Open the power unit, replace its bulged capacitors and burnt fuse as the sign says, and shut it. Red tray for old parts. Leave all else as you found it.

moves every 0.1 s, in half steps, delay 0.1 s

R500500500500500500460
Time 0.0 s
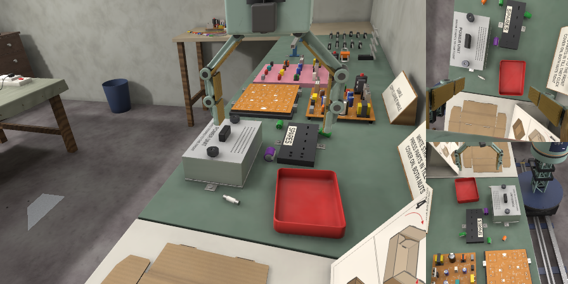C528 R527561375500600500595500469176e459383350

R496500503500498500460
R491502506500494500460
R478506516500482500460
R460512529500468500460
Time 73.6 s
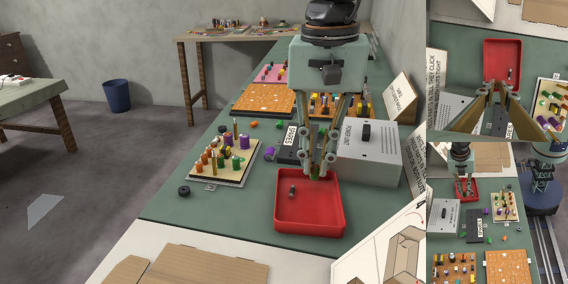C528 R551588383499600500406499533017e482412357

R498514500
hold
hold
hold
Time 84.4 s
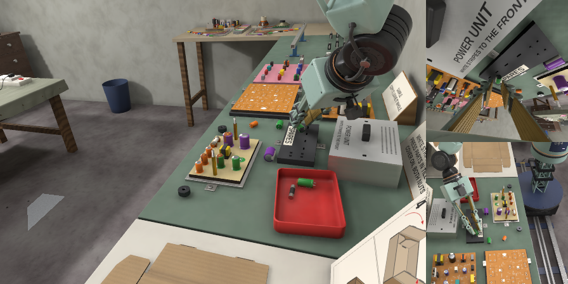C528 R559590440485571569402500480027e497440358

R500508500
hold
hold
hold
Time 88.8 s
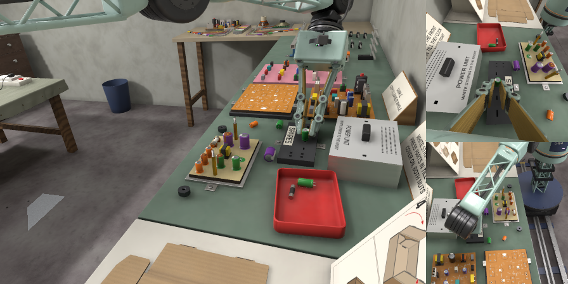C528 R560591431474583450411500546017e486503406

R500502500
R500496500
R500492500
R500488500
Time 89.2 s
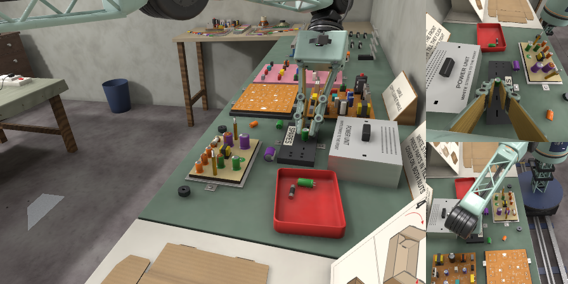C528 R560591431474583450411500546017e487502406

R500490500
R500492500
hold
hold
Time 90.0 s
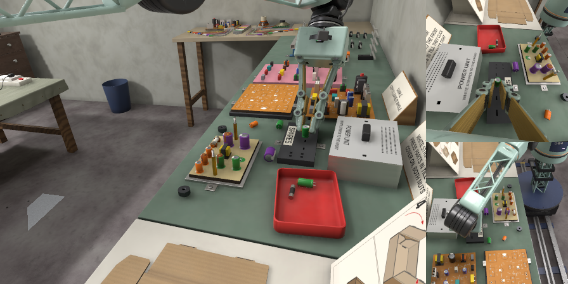C528 R560589431474583450411500546017e487499406

R500508498
R500512498
R500514498
R500512500
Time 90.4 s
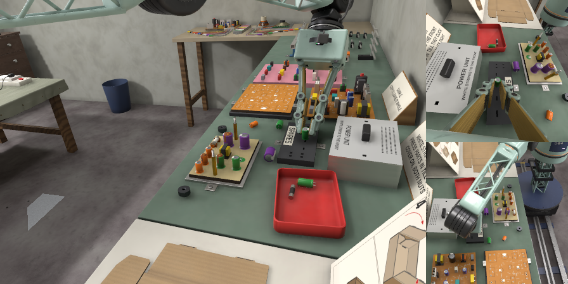C528 R559591431474583450411500546017e487500406

R502508500
hold
hold
hold
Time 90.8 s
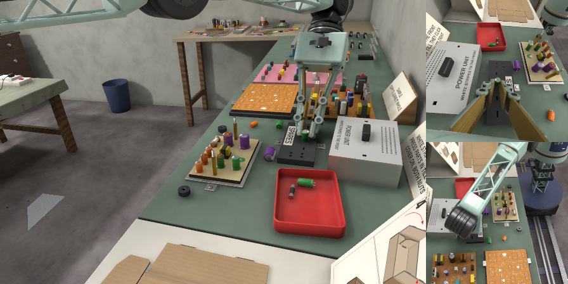C528 R560592430474583450411500546017e487501406

R500502500500500498510
hold
R500502500500500500500
hold
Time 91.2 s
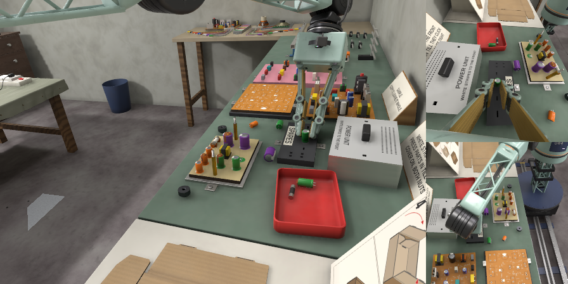C528 R560592430475583450411501546025e487499406

hold
hold
R500498500
R500492500502500500500
R500486498506496501500
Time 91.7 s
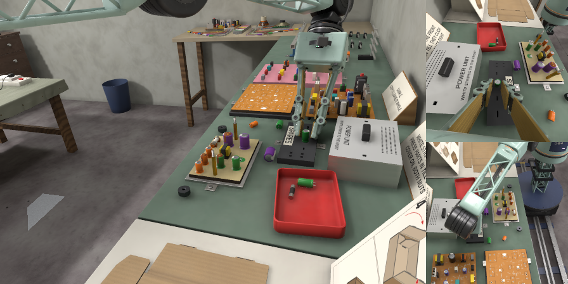C528 R560592430474583450411500546027e487500406

R499480496512494502500
R499484496520492499500
R497490496526492496500
R497490494529492493500
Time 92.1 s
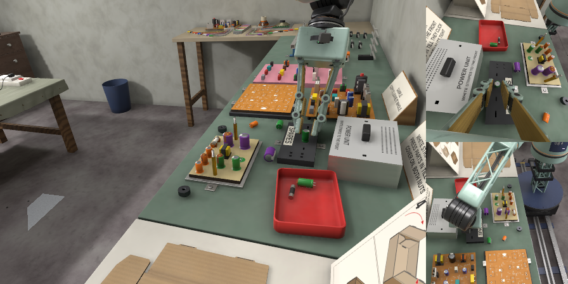C528 R559590430476587456409496541027e487484404

R499494494533494491500
R497494494537496488500
R497494494538498484500
R497494492537500480500
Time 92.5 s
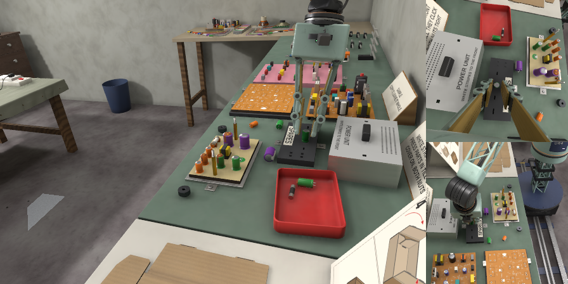C528 R558589428484596475407494536027e485455396

R497494492535500480500
R497498494529500481500
R499502494520502487500
R500502498511502492500
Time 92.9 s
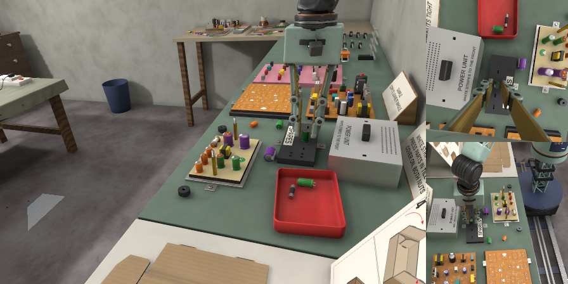C528 R558589427498600496406499535027e481431385

hold
R500500500502500500500
hold
hold
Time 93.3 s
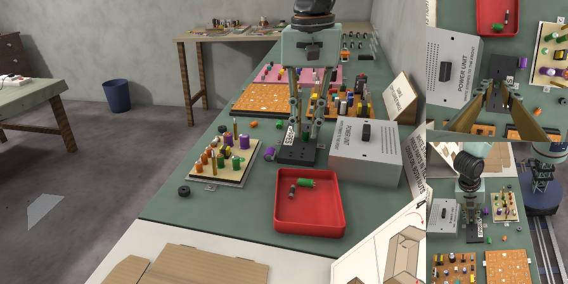C528 R558589427500600500407500536027e480427383

R500502500
hold
R502502502
R502504502
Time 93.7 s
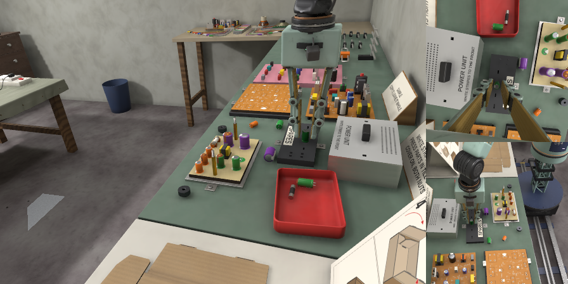C528 R558589427500600500407500536027e480427383

R500504502
hold
R500500502500500500481
hold
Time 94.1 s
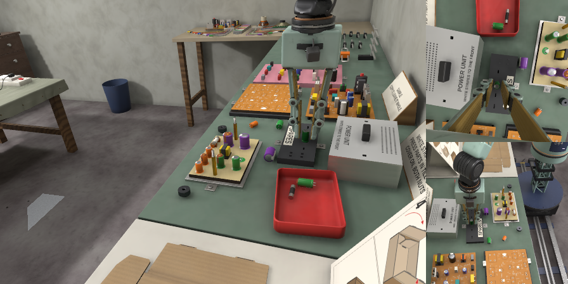C528 R558590427500600500407500536027e480428383

R500500500
hold
hold
hold
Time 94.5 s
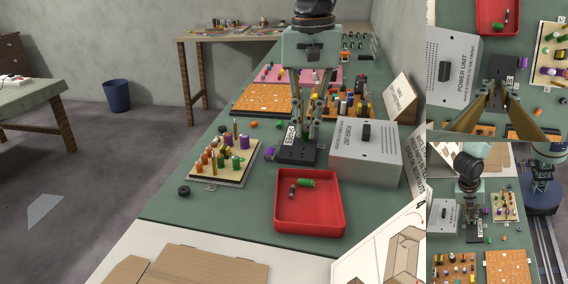C528 R558590427500600500407500536017e480428383

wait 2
R500496500
R500492500500498500500
R496482499500492500500
R491474495500482500500
R483476493500464500500
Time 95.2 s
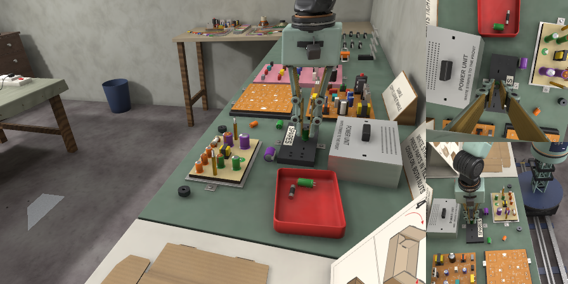C528 R558588427500600500406500533017e479426383

R474484490500448500500
R470492489498436502500
R467496487498432502500
R467500487498430502500
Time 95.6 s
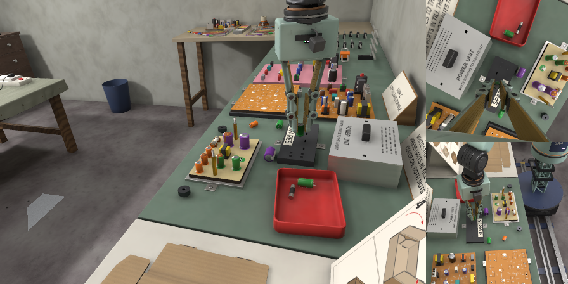C528 R553584425501600500400501499017e476420382

R465498487500428502500
R465496487500428502500
R465500485498430502500
R465500487498430502500
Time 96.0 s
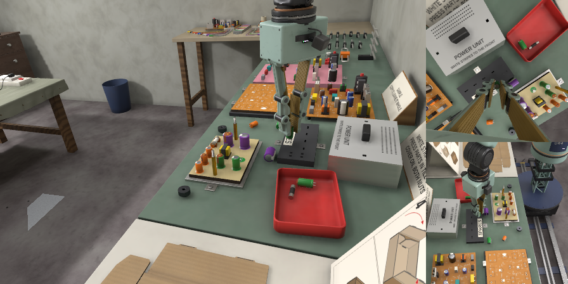C528 R546584422501600500414501449017e473415381

R467498487498428502500
R465498485498428502500
R465498485500428502500
R467498487500428500500
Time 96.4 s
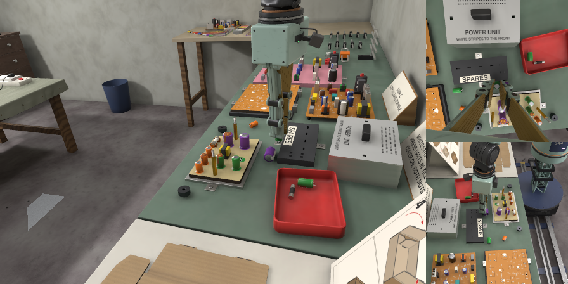C528 R539584419500600500451500413017e471411380

R467498487500430502500
R465500487498430502500
R467500487498430502500
R467498487498430500500
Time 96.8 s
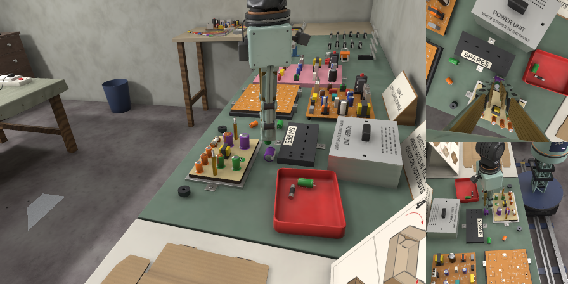C528 R531584417500600500501500400017e468407379

R467498485498428502500
R465498485500428502500
R465500485500430502500
R465498487500430502500
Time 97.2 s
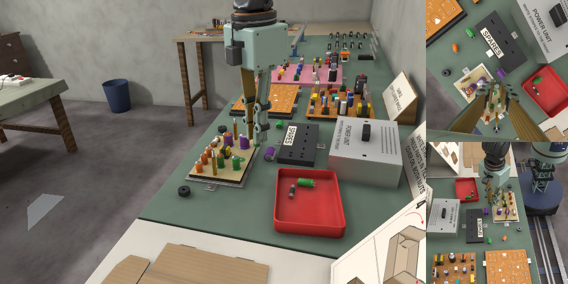C528 R524583414500600500551500414017e465403378

R467498487498430500500
R469502487498436502500
R474506490498446502500
R485512494500462502500
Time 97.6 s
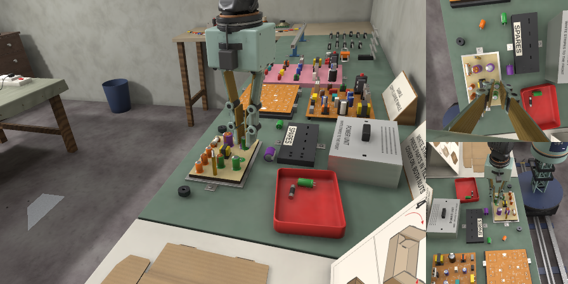C528 R517583411501600500586499449017e462400378

R491516497500480500500
R496516499500492500500
R498512498
hold
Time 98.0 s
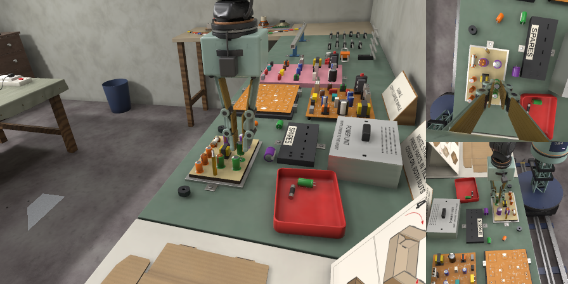C528 R515586410500600500594500466017e463400378

R500502500
hold
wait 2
R500502500
R500506500
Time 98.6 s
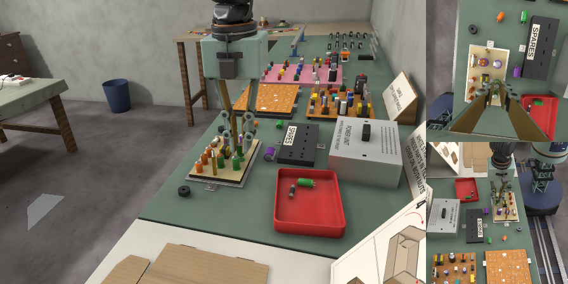C528 R515587410500600500594500466017e463401378

R500508500
R500510500500502500500
R500512500
R500514500
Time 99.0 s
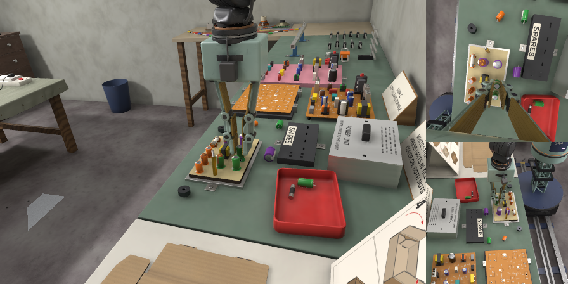C528 R515588410500600500594500466017e464402379

R500516500
R500518500
R500516500
R500516500
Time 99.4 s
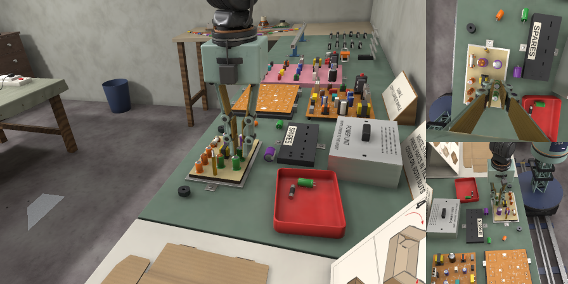C528 R515589410500600500594500466017e464403379

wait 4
R500508498
R500506498
R500502498
R500500500
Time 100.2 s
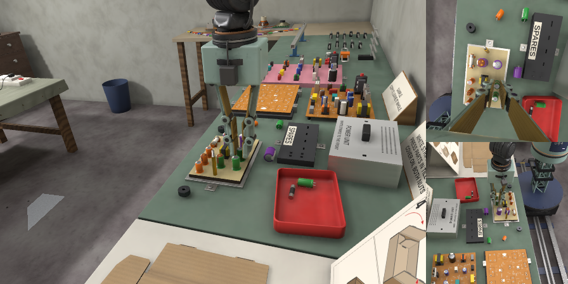C528 R515590410500600500594500466017e465403379

R500498500
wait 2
R500498498500500500510
R500498498500500500506
hold
R500498500
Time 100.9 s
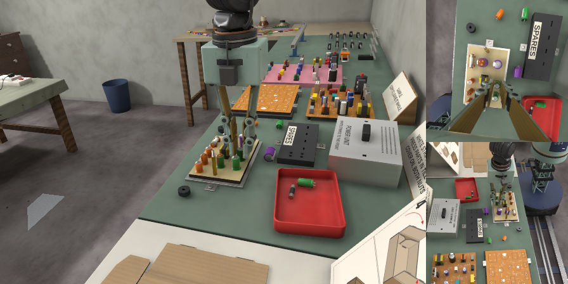C528 R515590410500600500594500466023e465403379

hold
hold
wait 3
R500496500
R500488500
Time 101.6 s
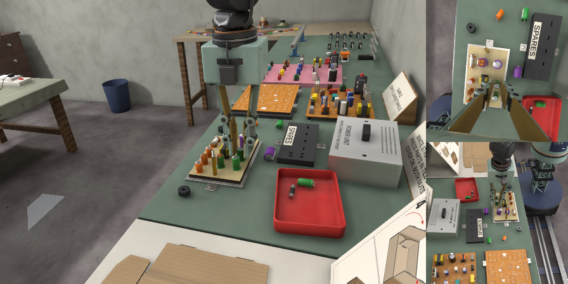C528 R515590410500600500594500466023e464403379

R498468500500498500500
R492452499500494500500
R473446498500482500500
R455454497498468500500
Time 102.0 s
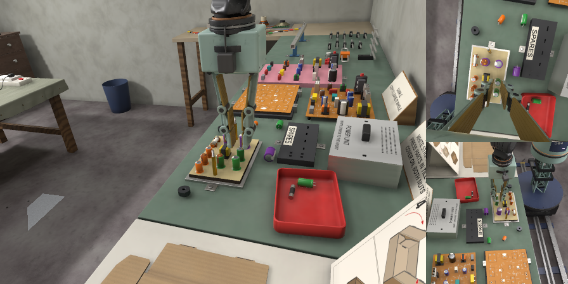C528 R514582410501600500595500469023e461399378

R431472497498452500500
R418492495498442502500
R426518494498446502500
R444534495500460502500
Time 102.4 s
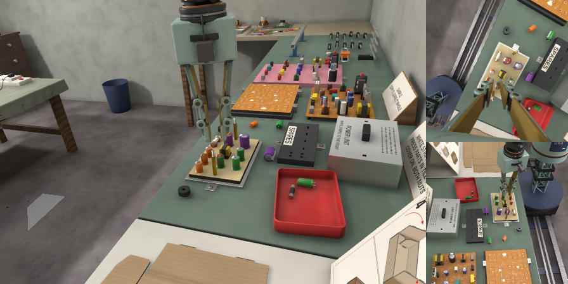C528 R499578409501600500600499504023e452390377

R469544497500478502500
R488544498
R498540500498498502500
R500534500
